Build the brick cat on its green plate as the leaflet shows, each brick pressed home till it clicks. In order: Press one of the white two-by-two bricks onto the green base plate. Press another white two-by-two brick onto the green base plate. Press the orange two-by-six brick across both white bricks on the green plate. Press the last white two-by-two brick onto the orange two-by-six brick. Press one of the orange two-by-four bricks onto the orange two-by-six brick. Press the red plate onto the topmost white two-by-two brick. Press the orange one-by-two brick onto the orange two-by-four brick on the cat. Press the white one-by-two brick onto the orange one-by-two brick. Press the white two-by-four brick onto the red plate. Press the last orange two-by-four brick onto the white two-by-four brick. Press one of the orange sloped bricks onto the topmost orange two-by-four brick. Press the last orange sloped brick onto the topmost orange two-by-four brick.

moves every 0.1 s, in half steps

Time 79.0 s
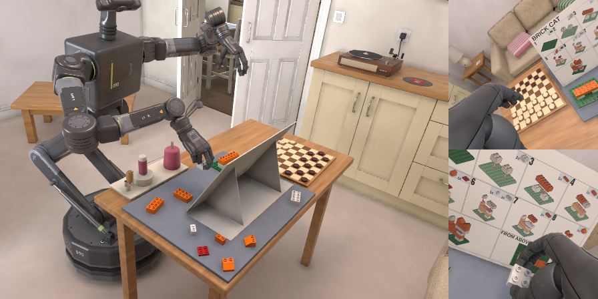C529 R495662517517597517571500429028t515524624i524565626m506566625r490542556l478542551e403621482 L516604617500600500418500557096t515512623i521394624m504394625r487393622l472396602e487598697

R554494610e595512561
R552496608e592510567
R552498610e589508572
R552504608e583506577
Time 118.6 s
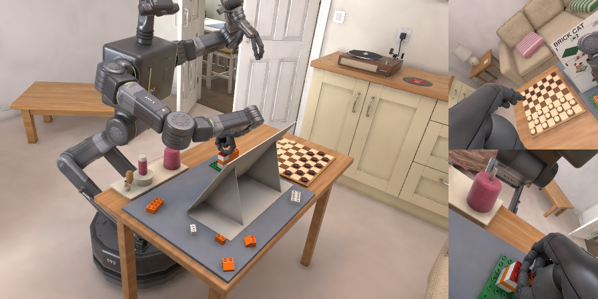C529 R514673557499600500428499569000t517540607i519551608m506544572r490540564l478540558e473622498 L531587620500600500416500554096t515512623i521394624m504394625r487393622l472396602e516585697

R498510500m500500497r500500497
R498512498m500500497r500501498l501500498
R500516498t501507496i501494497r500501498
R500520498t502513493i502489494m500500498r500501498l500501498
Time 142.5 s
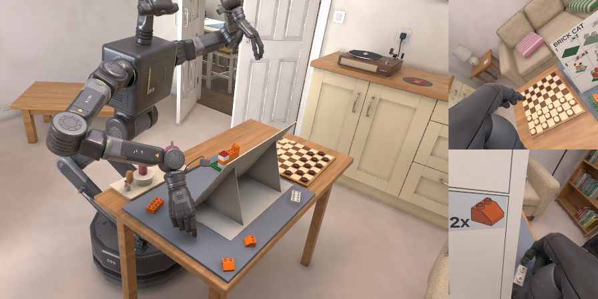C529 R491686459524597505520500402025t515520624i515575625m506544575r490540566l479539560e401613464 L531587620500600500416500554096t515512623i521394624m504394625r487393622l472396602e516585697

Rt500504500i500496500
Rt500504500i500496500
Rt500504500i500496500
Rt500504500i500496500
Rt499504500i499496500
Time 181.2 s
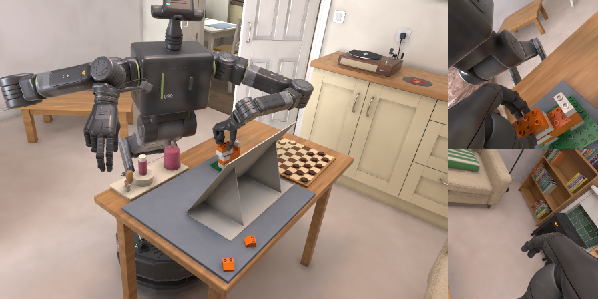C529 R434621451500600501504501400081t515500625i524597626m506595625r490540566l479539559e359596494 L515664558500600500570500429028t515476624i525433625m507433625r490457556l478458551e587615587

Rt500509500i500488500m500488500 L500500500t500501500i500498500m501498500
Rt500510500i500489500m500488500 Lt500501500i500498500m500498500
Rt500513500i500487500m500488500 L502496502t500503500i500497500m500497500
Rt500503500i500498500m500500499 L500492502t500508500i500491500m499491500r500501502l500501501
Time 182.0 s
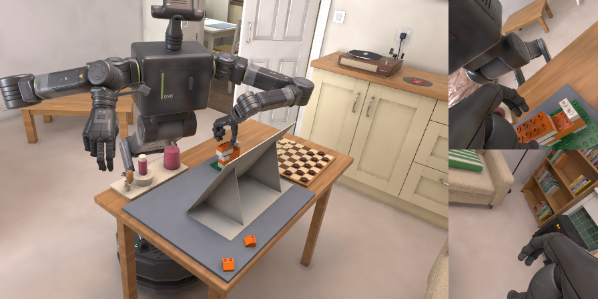C529 R433624449500600501509501400048t515515625i523578625m506578626r490541566l479539560e358597495 L515658558500600500575500434046t515484624i524423625m506423625r490460561l478461556e587612588

R481554459500472500500t500506499i500498499m500498499r500499500l500500499 L502420500500464500500l501500504e516456532
R478564455500468500500t500501500i500499500m500499500r500499500l501500500 L504422501500458500500l500500502
R474566452498468500500t500503500i500497500m500497500l500500499 L506430499500458500500r500499502
R474566454498468498500t500498500i500500501m500500501l500500501 L508442497500458500500l500500501
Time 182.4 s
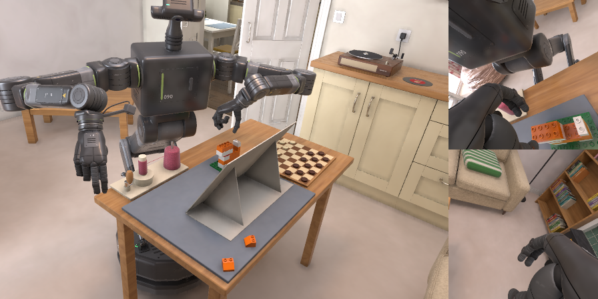C529 R428637440499600501530501405044t515518624i523576625m506577625r490540566l479539559e353600499 L516643557500600500590500457046t515484624i524423625m506423625r490461565l478461559e590604595

R472564456498468498500 L508450497500458500500
R471564458498466500500i500501500m500501500 L511458495500456500500
R469564462498466500500 L511464495500456502500r500500501
R468562466498466500500 L513470496500456502500
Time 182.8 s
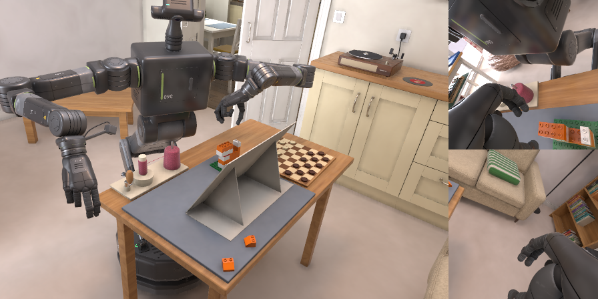C529 R423650431500600501551501414046t515516624i524577625m506577625r490540566l478539560e350603502 L517635556500600500599500485046t515484624i524423625m506423625r490460566l478461560e591601604

R464560469498466500500 L515470494500458500500
R461558473500468500500 L517468492500458500500
R459560476500468500500 L519464490500458500500e500478544
R456562480498466500500 L526460489498456500500
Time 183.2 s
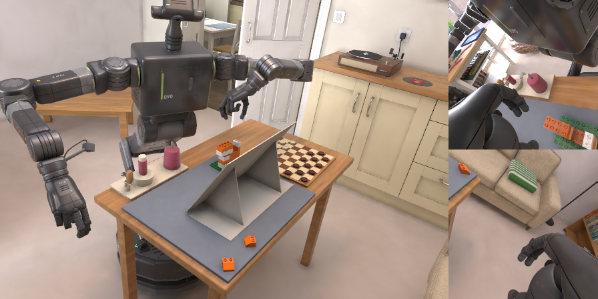C529 R415662426500600501568501427046t515516624i524577625m506577625r490540566l478539560e350605503 L521629554500600500599500514046t515484624i524423625m506423625r490460566l479461560e591598612

R454562484498466500500 L532454486500456500500
R459552487498472500500 L539446483500458500500
R469540490500478500500 L547436478500458500500
R483524494500486500500 L551432479500458500500
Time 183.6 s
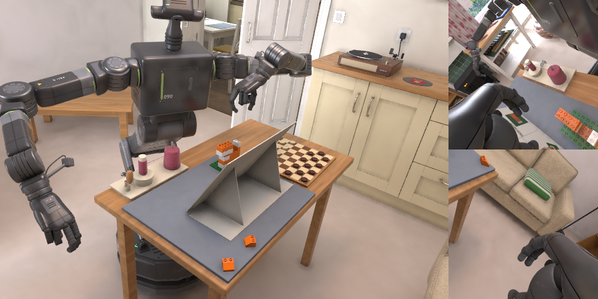C529 R408672423500600500580500440046t515516624i524577625m506577625r490540566l478539560e351608502 L529618550500600500591500542046t515484624i524423625m506423625r490460566l479461560e591594619

R492510497 L553432477500456500500
L549436478500458500500
L547440480500458500500
L541448483500458500500
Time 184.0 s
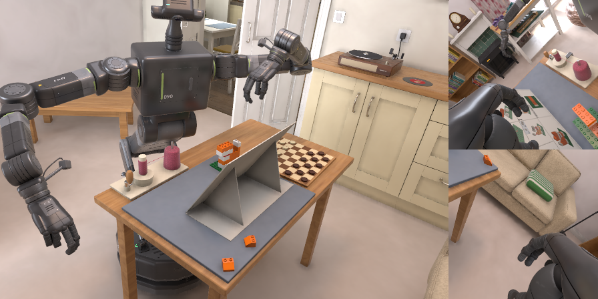C529 R407673423500600500581500441046t515516624i524577625m506577625r490540566l478539560e351609502 L538606545499600500575500566046t515484624i524423625m506423625r490460566l479461560e590592621

L536452485500456500500
L536452487498456498500
R500498502 L536454487498458498500
L538450485500458500500e496476497
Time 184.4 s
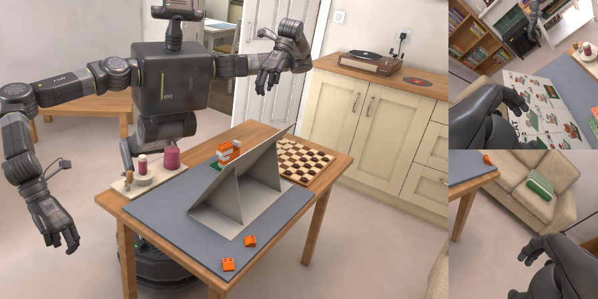C529 R407673423500600500581500441046t515516624i524577625m506577625r490540566l478539560e351609502 L545597542500600500552500585046t515484624i524423625m506423625r490460566l479461560e590589621

L541446481500458500500e497472490
L539448483500464500500
L532460488500472500500
L521474493500482500500
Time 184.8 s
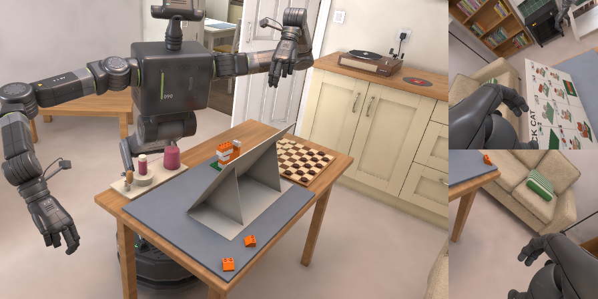C529 R407673423500600500581500441046t515516624i524577625m506577625r490540566l478539560e351608502 L552588539499600500531500595046t515484624i524423625m506423625r490460566l479461560e589584619

hold
hold
hold
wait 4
B500500501
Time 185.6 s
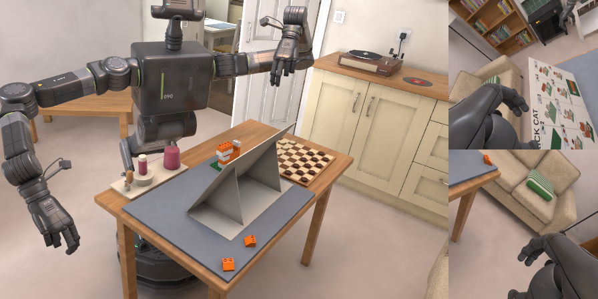C529 R407673423500600500581500441046t515516624i524577625m506577625r490540566l478539560e351608502 L553587539500600500530500595046t515484624i524423625m506423625r490460566l479461560e589584618

B500499507
B500498519
B499496532
B499495545
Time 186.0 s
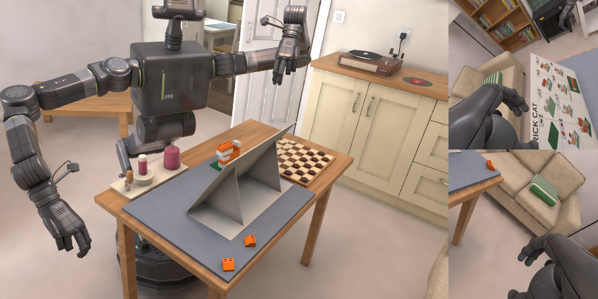C529 R417673420500600500585500447046t515516624i524577625m506577625r490540566l478539560e355608497 L555587545500600500524500597046t515484624i524423625m506423625r490460566l479461560e587584625

L499498504 B499494555
B499493565
B499492571
B499492575
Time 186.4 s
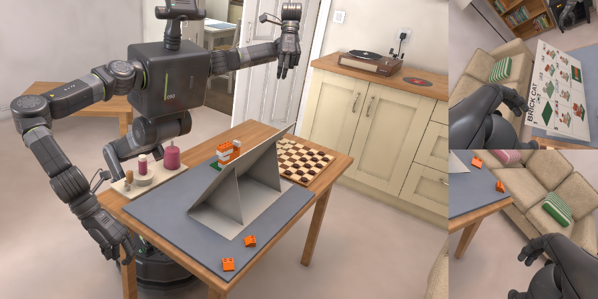C529 R448673415500600500593500464046t515516624i524577625m506577625r490540566l478539560e371608480 L560587564500600500505500600046t515484624i524423625m506423625r490460566l479461560e577584647

B499491580
B499491580
B499491579
B499492574
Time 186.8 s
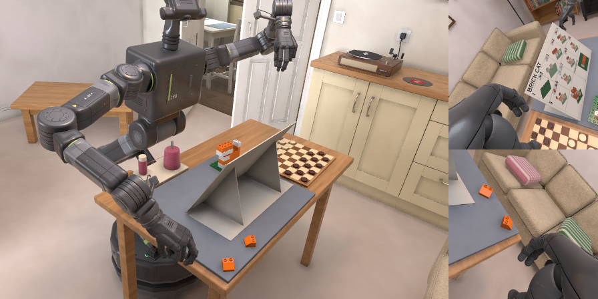C529 R486673416500600500599500486046t515516624i524577625m506577625r490540566l478539560e397608462 L561587587500600500482500598046t515484624i524423625m506423625r490460566l479461560e558584672

B499493568
B499493562
B499494551
B499496539
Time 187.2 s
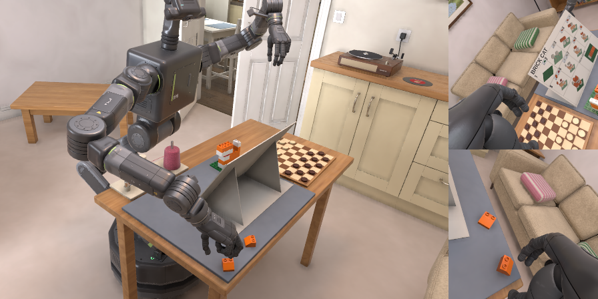C529 R513673423500600500600500503046t515516624i524577625m506577625r490540566l478539560e419608453 L558587604500600500466500594046t515484624i524423625m506423625r490460566l479461560e540584688

B499497527
B500498514
hold
hold
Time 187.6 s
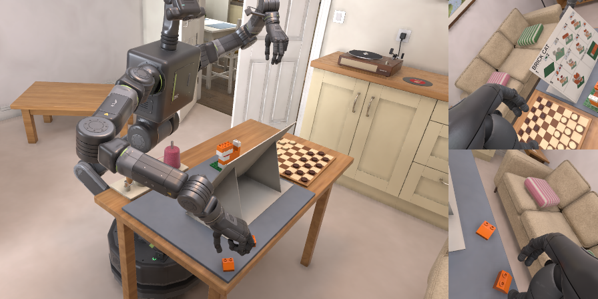C529 R518673425500600500600500506046t515516624i524577625m506577625r490540566l478539560e425608451 L557587608500600500462500593046t515484624i524423625m506423625r490460566l479461560e534584692

hold
hold
R500500502500498500500
R499514504500490500500
R499528508500484500500
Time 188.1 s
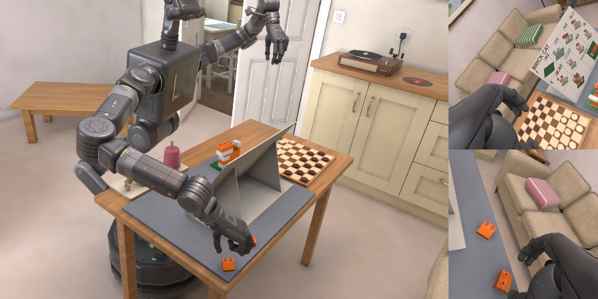C529 R518674425500600500600500509046t515516624i524577625m506577625r490540566l478539560e425609451 L557587608500600500462500593046t515484624i524423625m506423625r490460566l479461560e534584692

R499524508498486500500
hold
hold
hold
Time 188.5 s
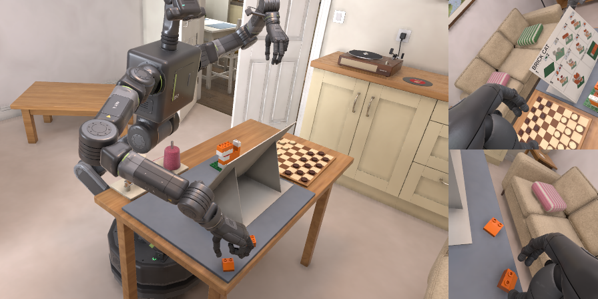C529 R518677426500600500599500515046t515516624i524577625m506577625r490540566l478539560e427610451 L557587608500600500462500593046t515484624i524423625m506423625r490460566l479461560e534584692

hold
R498520502502500500500
R497542504
R497552504
R500540502
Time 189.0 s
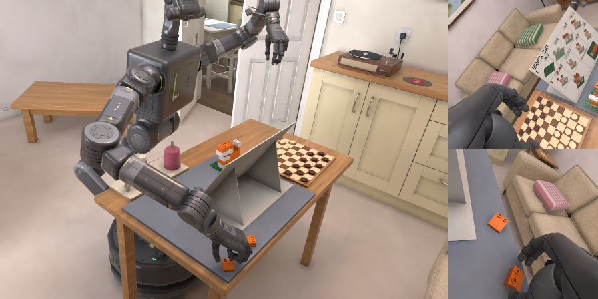C529 R518684426500600501599500515046t515516624i524577625m506577625r490540566l478539560e428613451 L557587608500600500462500593046t515484624i524423625m506423625r490460566l479461560e534584692

R500522500
hold
R500498502
hold
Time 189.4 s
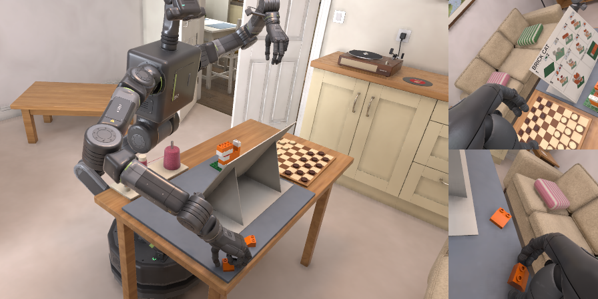C529 R518687426500600501599500515046t515516624i524577625m506577625r490540566l478539560e429614451 L557587608500600500462500593046t515484624i524423625m506423625r490460566l479461560e534584692

hold
Rt500505500i500495500m500495500
hold
Ri500495500m500495500
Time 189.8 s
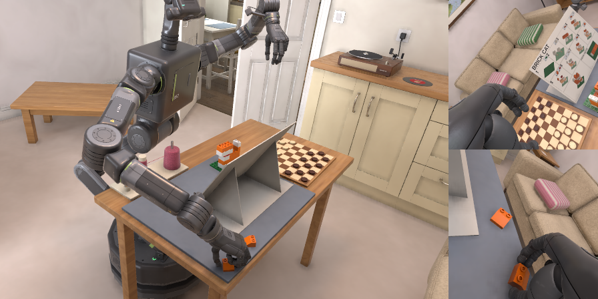C529 R518687426500600501599500515038t515520624i524573625m506573625r490540566l478539560e429614451 L557587608500600500462500593046t515484624i524423625m506423625r490460566l479461560e534584692

Rt500504500i500495500m500495500
Ri500495500m500495500
Rt500503500i500495500m500495500
Rt500504500i500495500m500495500
Rt500499500i500495500m500495500
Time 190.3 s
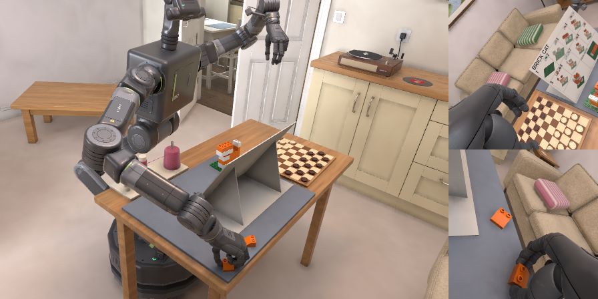C529 R518687426500600501599500515030t515523624i524567626m506567626r490540566l478539560e429614451 L557587608500600500462500593046t515484624i524423625m506423625r490460566l479461560e534584692

Rt500502500i500499500m500499500l500500499
Rt500507499i500498499m500498499r500501499l500500498
Rt501513497i499497498m500497498r500500497l501500497
Rt501513497i499495498
R501484504500496500500i499493499m500494498r500500497l501501497
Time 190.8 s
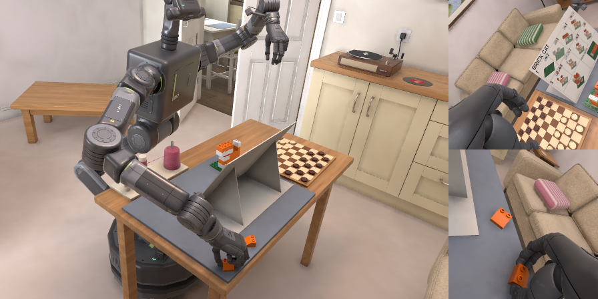C529 R518687426500600501599500515028t516525624i523567625m506567625r490540564l479539557e429614451 L557587608500600500462500593046t515484624i524423625m506423625r490460566l479461560e534584692

R505458511500492500500m500493498r500500497
R509426521500484500500l500500498
R515404536500474500500r500500497l500500498
R522392547500466500500
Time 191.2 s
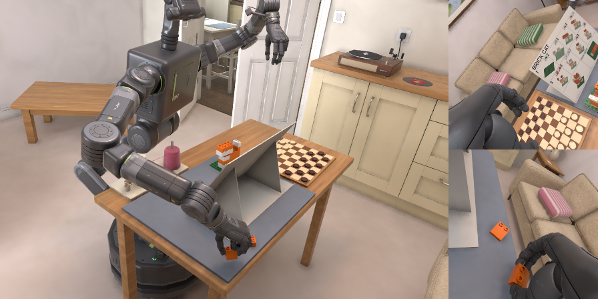C529 R520675430500600500597500525028t515524624i524566626m506566625r491540561l479540555e428611451 L557587608500600500462500593046t515484624i524423625m506423625r490460566l479461560e534584692

R525390554500462500500r500500497l500501498e521476495
R527390556500460500500e529478496
R527394556500458500500t501512498r499501498l500501498e537480497
R529394558500456500500e547482498
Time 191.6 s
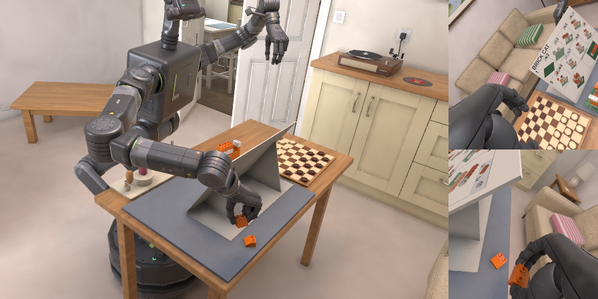C529 R525654441500600500587500550028t515524624i524566626m506566625r490540558l479541553e433607450 L557587608500600500462500593046t515484624i524423625m506423625r490460566l479461560e534584692

R527400558500458500500
R526402560500458500500r500501499l500501499
R524404562502458500500
R521406567502458502500
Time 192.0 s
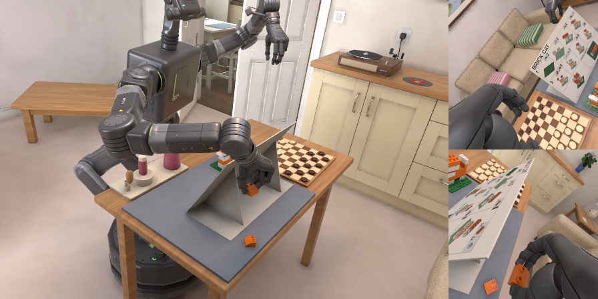C529 R530636452500600500569500572028t515524624i523566626m506566625r490541557l478542551e443603450 L557587608500600500462500593046t515484624i524423625m506423625r490460566l479461560e534584692

R519408571500458500500r500502499
R514414576500458500500
R507424582500460500500e553468511
R500436595500458500500
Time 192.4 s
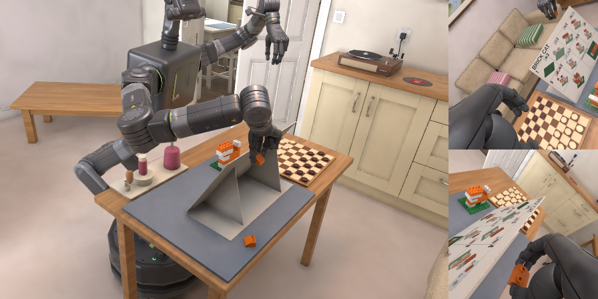C529 R534619466500600500546500589028t515524624i523566626m506566625r490543556l478542551e455598452 L557587608500600500462500593046t515484624i524423625m506423625r490460566l479461560e534584692

R488454605500460500500
R479476612500460500500
R473498615502460500500
R471520613502458500500e521510507
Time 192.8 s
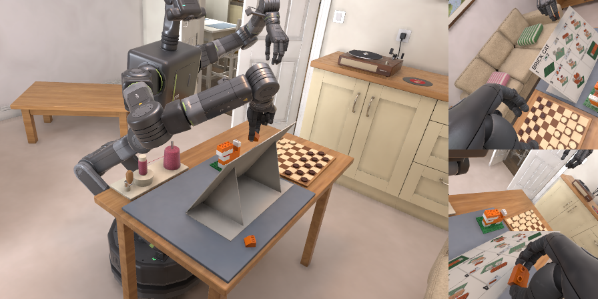C529 R530613488500600499520501598028t515524624i523566626m506566625r490543556l478542551e461597454 L557587608500600500462500593046t515484624i524423625m506423625r490460566l479461560e534584692

R472534609502458500500
R470542607500458500500
R468548603500458500500
R468554603502458500500
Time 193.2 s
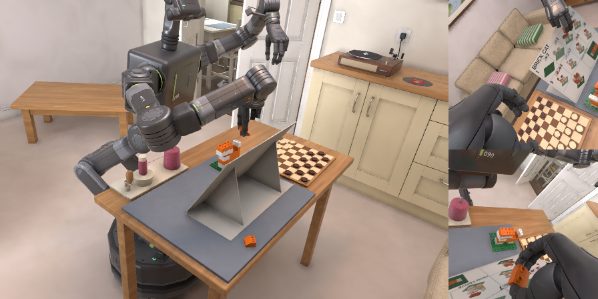C529 R525621509500600499491501600028t515524624i523566626m506566625r490543556l478542551e466601456 L557587608500600500462500593046t515484624i524423625m506423625r490460566l479461560e534584692

R469556601502460500500
R467560600502458500500e547528526
R467560599500458500500e550526531
R467564599500458500500e556532538
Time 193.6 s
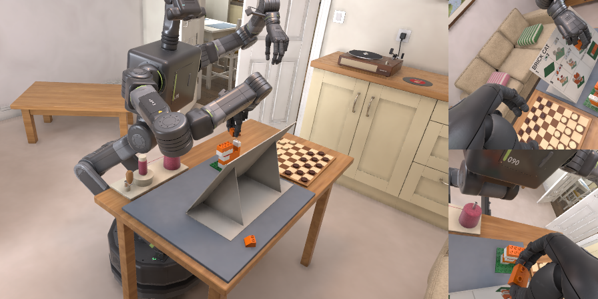C529 R519633529500600499463501593028t515524624i523566626m506566625r490543556l478542551e475606461 L557587608500600500462500593046t515484624i524423625m506423625r490460566l479461560e534584692

R469566597502460500500e559538542
R470570593502458500500
R470572589500460500500
R474568573500464500500
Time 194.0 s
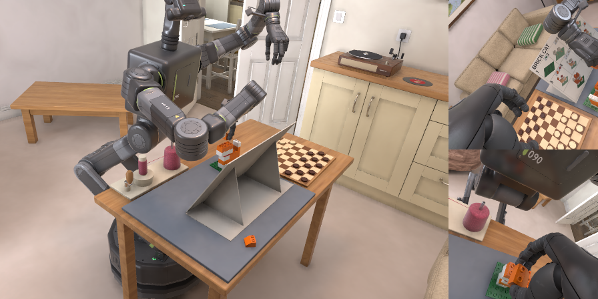C529 R513647547500600499439500579028t515524624i523566626m506566625r490543556l478542551e487614470 L557588608500600500462500593046t515484624i524423625m506423625r490460566l479461560e534584692

R481558552500474500500
R488540527502484498500
hold
hold
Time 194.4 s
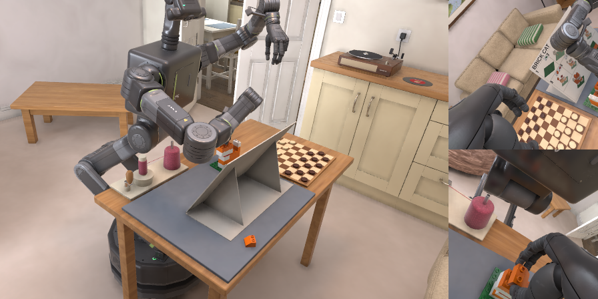C529 R511656555500600500429500570028t515524624i523566626m506566625r490543556l478542551e491620476 L557587608500600500462500593046t515484624i524423625m506423625r490460566l479461560e534584692

R498498498500500500500
hold
Rt501516496i499493498
R499502496t502525493i499488496m499489496r500500501
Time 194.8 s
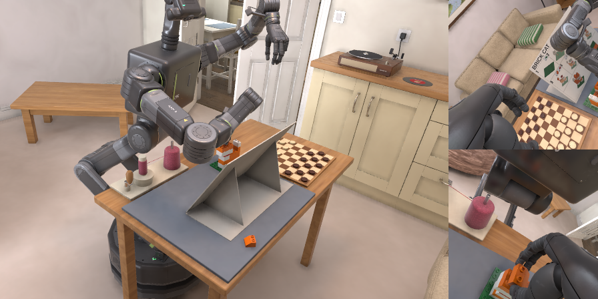C529 R511656555500600500429500570027t515524624i523566626m506566625r490543556l478542551e491620476 L557587608500600500462500593046t515484624i524423625m506423625r490460566l479461560e534584692

R499506494t503530490i498485495m499486495
R499512494m499486494
R498512498t503531489i498484495m500485494r500500499
hold
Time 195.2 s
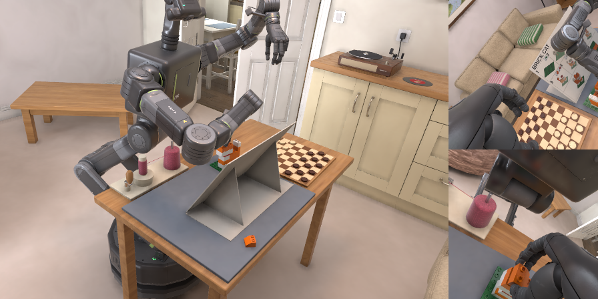C529 R511658554500600500429500570026t515525624i523565626m506566625r490543556l478542551e491621476 L557587608500600500462500593046t515484624i524423625m506423625r490460566l479461560e534584692

hold
hold
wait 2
R496498497
hold
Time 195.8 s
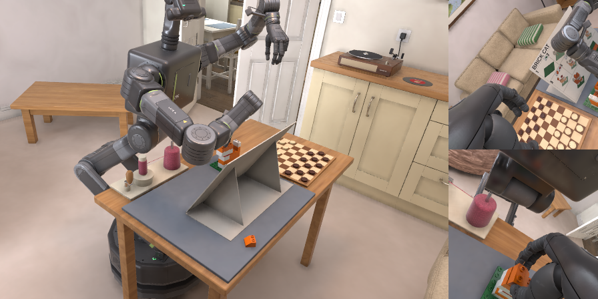C529 R511659554500600500429500570026t515525624i524565626m507566625r490543556l478542551e491621476 L557587608500600500462500593046t515484624i524423625m506423625r490460566l479461560e534584692

hold
R498498498
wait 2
R498498500500504500500
R498500502
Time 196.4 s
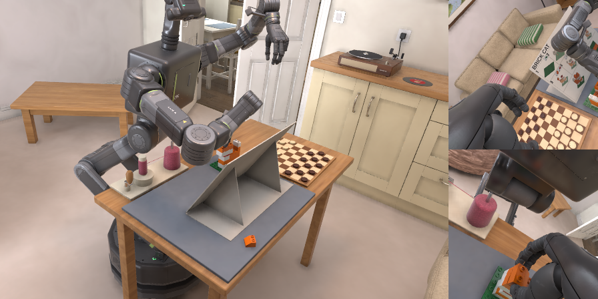C529 R511659554500600500429500571026t515525624i524565626m507566625r490543556l478542551e490621475 L557587608500600500462500593046t515484624i524423625m506423625r490460566l479461560e534584692

R498506502500504500500
R496514501t504531489
R496518499
R498522500
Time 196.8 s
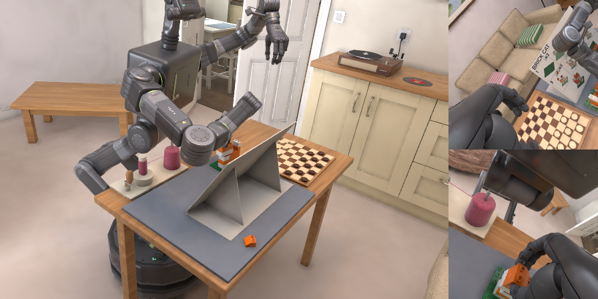C529 R511660554500600500431500572026t516525624i524565625m507565625r490543556l478542551e490622475 L557587608500600500462500593046t515484624i524423625m506423625r490460566l479461560e534584692

R498518500
Rt502531489
R498510498e500498500
R498504498
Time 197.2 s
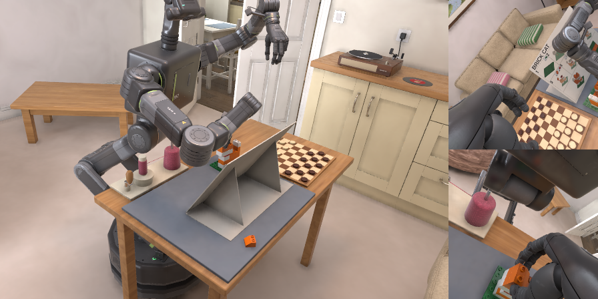C529 R511660554500600500431500572026t516525624i524565625m507565625r490543556l478542551e490622475 L557587608500600500462500593046t515484624i524423625m506423625r490460566l479461560e534584692

R498502498
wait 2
R498502500t501516496i499492498m499492497
R498498500t500499500i500499500m500499500
Ri500501500m500501500
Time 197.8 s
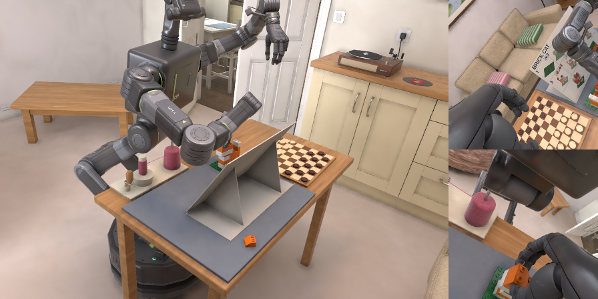C529 R511660554500600500431500572028t515523624i524565626m507566625r490543556l478542551e490621475 L557587608500600500462500593046t515484624i524423625m506423625r490460566l479461560e534584692

R498496498t500499500i500502500m500502500
Rt500499500i500503500m500502500
R498494500t500498500i500503500m500503500
R498488500t500493500i500508500m500508500r500499504l501498502
